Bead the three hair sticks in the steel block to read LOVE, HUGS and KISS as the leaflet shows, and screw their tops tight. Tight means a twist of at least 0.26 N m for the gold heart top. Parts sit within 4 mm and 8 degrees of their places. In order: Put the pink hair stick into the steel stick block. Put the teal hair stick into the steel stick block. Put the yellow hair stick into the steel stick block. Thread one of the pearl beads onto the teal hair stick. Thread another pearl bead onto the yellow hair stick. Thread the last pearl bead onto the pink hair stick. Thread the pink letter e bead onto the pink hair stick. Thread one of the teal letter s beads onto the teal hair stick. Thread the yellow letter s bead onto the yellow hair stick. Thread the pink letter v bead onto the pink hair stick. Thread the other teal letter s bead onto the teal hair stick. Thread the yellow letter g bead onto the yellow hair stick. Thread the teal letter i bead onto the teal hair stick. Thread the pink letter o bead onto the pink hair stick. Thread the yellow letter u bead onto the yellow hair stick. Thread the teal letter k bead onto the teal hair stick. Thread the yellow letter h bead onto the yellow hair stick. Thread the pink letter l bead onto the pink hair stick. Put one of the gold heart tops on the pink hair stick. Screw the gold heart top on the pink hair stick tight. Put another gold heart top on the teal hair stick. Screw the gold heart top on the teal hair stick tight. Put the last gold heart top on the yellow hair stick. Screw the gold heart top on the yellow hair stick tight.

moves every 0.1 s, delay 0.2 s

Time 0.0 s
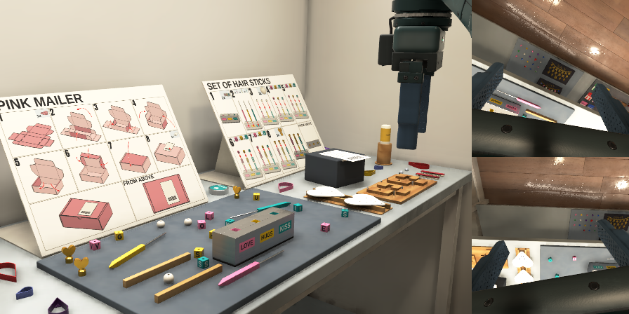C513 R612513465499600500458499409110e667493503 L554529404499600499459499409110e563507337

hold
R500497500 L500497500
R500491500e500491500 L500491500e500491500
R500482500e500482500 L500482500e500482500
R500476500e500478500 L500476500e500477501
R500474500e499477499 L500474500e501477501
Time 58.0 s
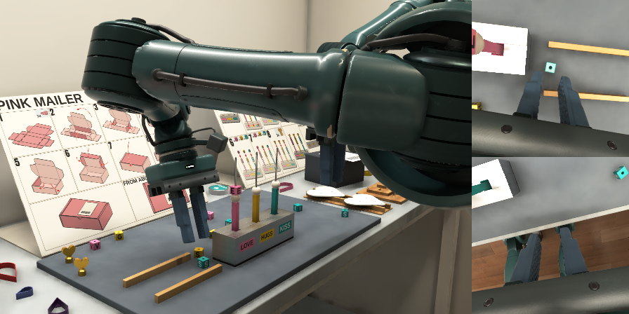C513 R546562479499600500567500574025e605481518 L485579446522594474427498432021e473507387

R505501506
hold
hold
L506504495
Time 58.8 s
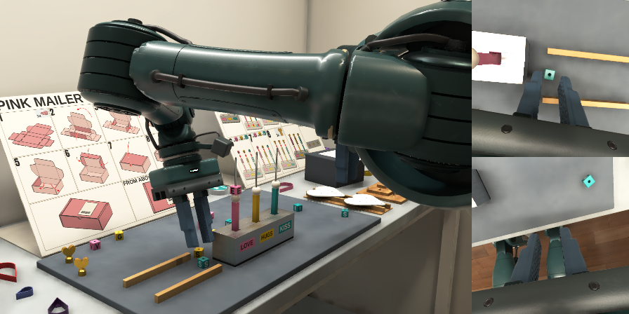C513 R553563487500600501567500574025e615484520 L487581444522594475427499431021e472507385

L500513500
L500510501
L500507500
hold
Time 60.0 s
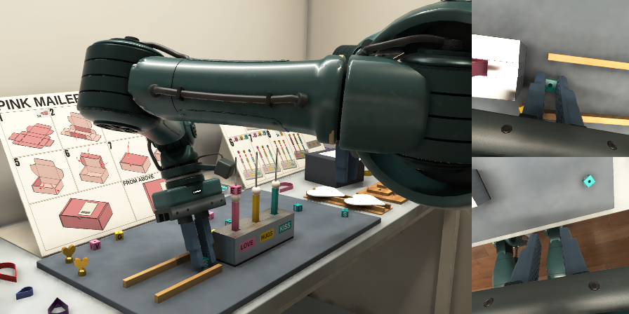C513 R553563487500600501567500574025e615484520 L488588443523594475428499430013e472511385

hold
L500481500e500488499
L500462500500499500500e500477496
L500453500500498500500
L500450500
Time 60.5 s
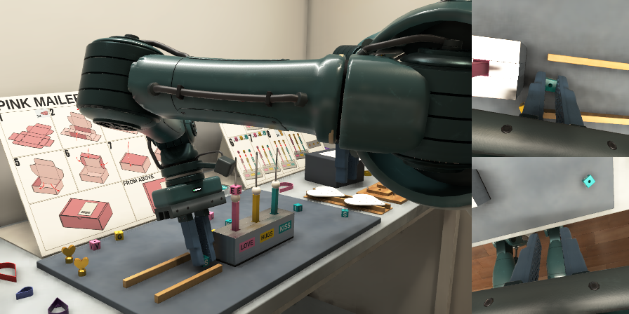C513 R553563487500600501567500574025e615484520 L488587443523594475428499430013e471509385

L500449500500499500500
L501449501e504476496
L504450504499499500500e507474501
L508453509499498499500
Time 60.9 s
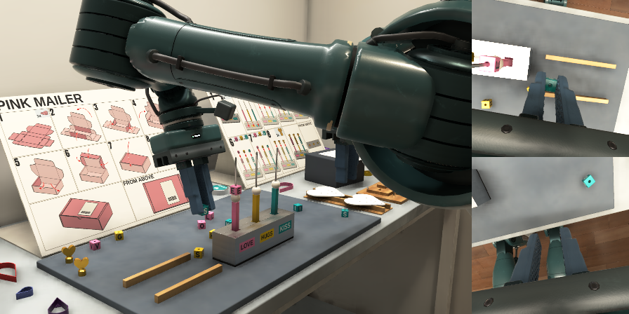C513 R553563487500600501567500574025e615484520 L488563443523594476430499429013e472499382

L517462519500498499500
L526474529500498500500
L531486535
L533494537500498500500e520496537
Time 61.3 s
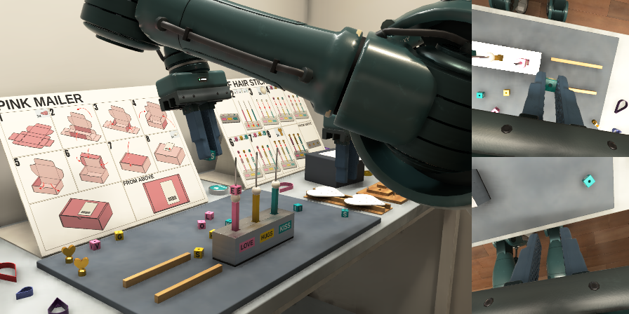C513 R553563487500600501567500574025e615484520 L492543448524594477432500427013e475490385

L534498538e523498538
L533499537500498500500e525500537
L529503533e524503532
L523506526501499500500
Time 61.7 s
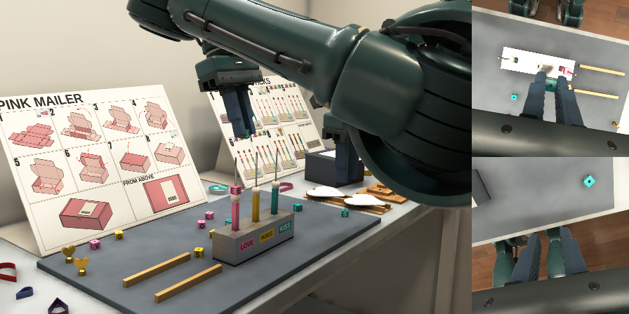C513 R553563487500600501567500574025e615484520 L506538464524594477434499425013e484488402

L513505514501499500500
hold
hold
hold
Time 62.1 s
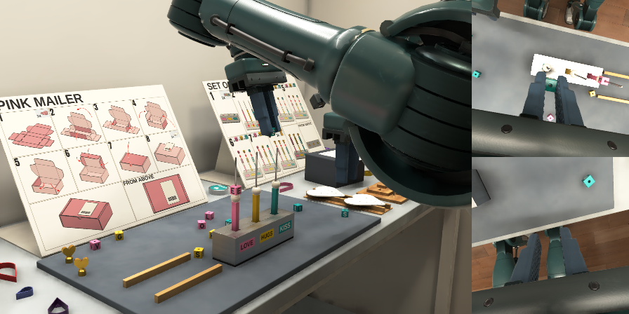C513 R553563487500600501567500574025e615484520 L517540475525594477435499424013e493489413

L506503495
L511506491500501500500
L508507493500502500500
L502507498500502500500
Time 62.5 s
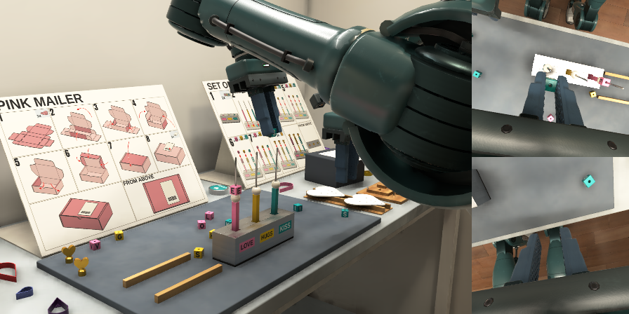C513 R553563487500600501567500574025e615484520 L518541475525594478435499424013e492489412

L500508500
L500509500
L500507500
L500504500
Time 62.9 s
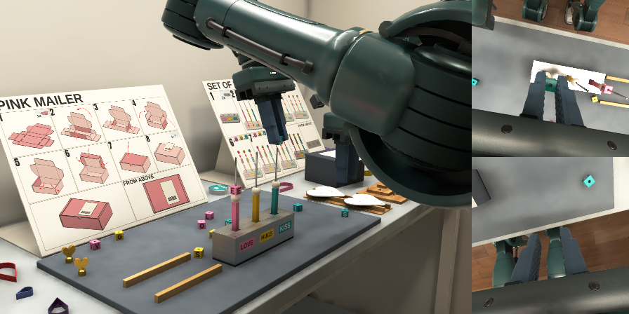C513 R553563487500600501567500574025e615484520 L520544473524594477433499426013e491490411

L500502500
L500501500
hold
hold
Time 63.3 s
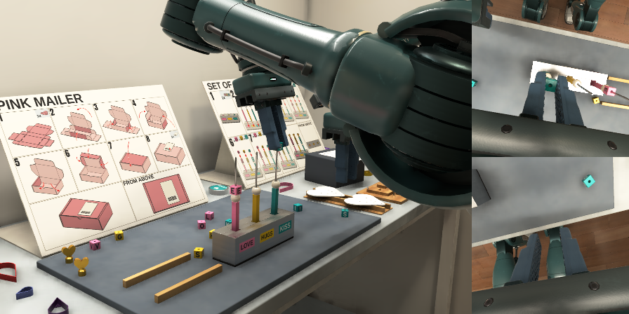C513 R553563487500600501567500574025e615484520 L520546473524594477433499426013e490491412

L499512500
L499524501e498509501
L499526501e499510503
L499521501e499509502
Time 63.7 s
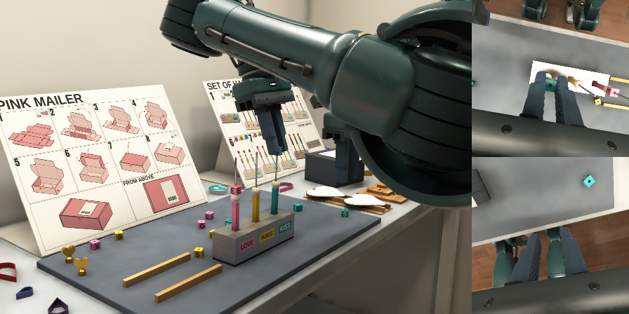C513 R553563487500600501567500574025e615484520 L519550473524594477433499426013e490492412

L499516501
L499512500
L499507500
L499504500500500500514
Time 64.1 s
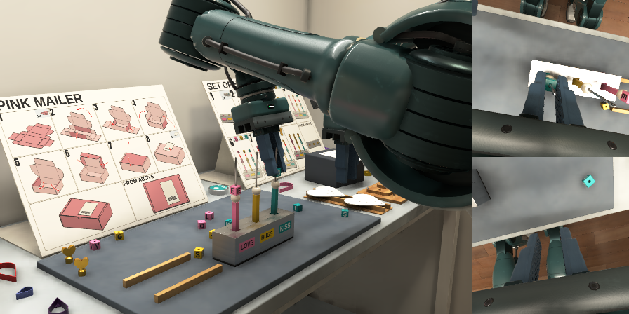C513 R553563487500600501567500574025e615485520 L519558473524594477433499426013e490497413

L500502501500500500512
hold
L500500500
hold
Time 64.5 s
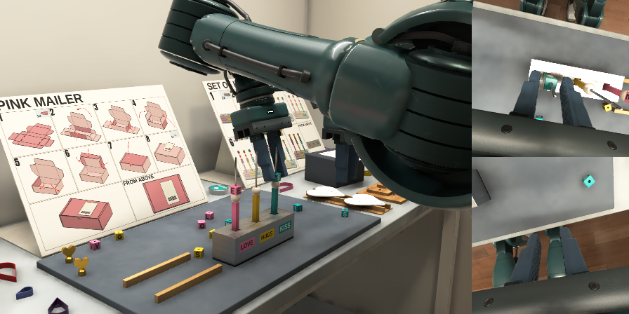C513 R553563487500600501567500574025e615484520 L519560473524594477433499426025e489498413

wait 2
R500483500499499500500e505490496 L488497510
R498465500499498499500e508485494 L474494519
R492457497499496499500e501484492 L464493517501500501500
R484457492499495499500 L456494510502500502500
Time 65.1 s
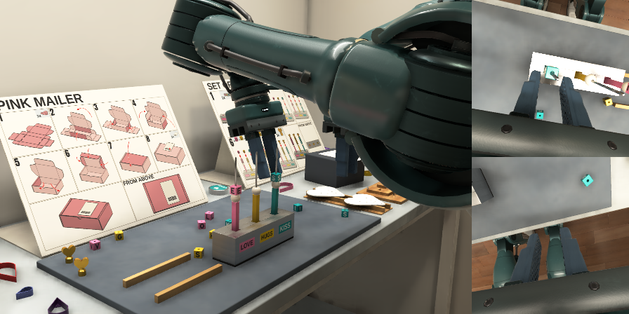C513 R553558487500600500566500575025e616483520 L515559476524594477433499426025e490498414

R471467485499494498500 L453497497503501503500
R461481479499493497500 L454500485504501504500
R455492476499493497500 L455502477505501505500e476490471
R454497476499494498500 L458502473505501505500
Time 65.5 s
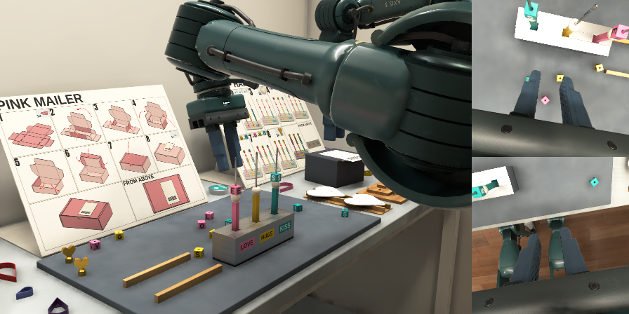C513 R544542482502600498559500580025e611475516 L496557478521596480433499426025e491500415

R454499476499494499500 L461503470504501505500
R454500476498493499500 L462505468504501505500
R453500476498493499500e454505473 L462506467504501505500
R453500476499494499500 L464506467504500504500
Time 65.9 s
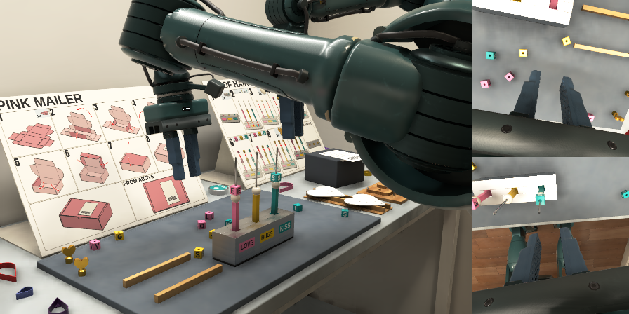C513 R523540471506600497551499586025e588474507 L477559465513598487432499427025e480497400

R454500477500494499500 L465506467504500504500e487498462
R454502477499493499500 L464507467504501505500e489499464
R456511478499493498500 L464507467504501505500e491501463
R461522481499493498500 L465506467504501504500e493503464
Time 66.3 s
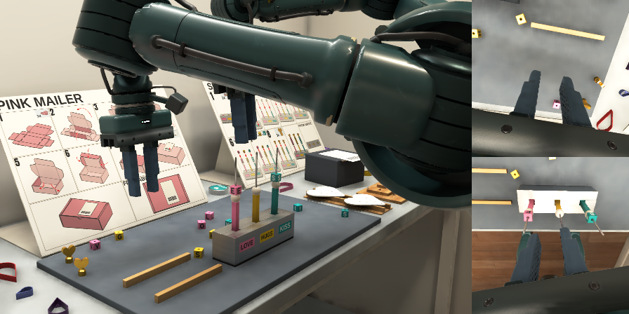C513 R503539460510599496542500591025e568477494 L461561450507600493431499428025e473497383

R474536488500493499500 L466505468504501504500e495503467
R487547495500494499500 L471505473504501504500e497503472
R495552499500494499500 L483503485
R499552500499495499500 L494501495
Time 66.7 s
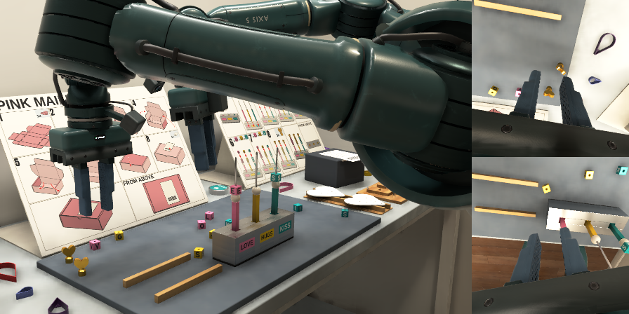C513 R489551452514599496532500595025e553489479 L446564436500600499430500429025e470498367

R501548501499496499500
R501542501500496499500 L501500500
R500525500
hold
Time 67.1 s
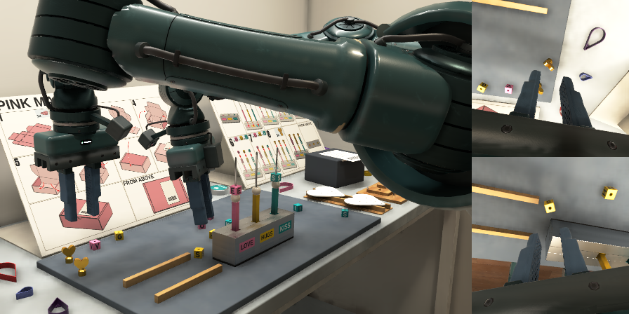C513 R488573453517598496525500597025e549502478 L443565433499600500430499429025e469498363

hold
hold
hold
hold
R498509503500498500500
